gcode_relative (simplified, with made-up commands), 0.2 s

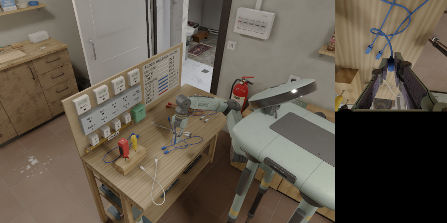R 586 140 910, -9 23 -97, -91 -41 -1, 13. Base. Camera -180 825 1919, 62 -49 -62, -62 -79 1

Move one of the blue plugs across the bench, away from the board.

G91 G1 X-24.7 Y-3.5 Z-38.3 A0.3 B0.3 C8.8 S0.4
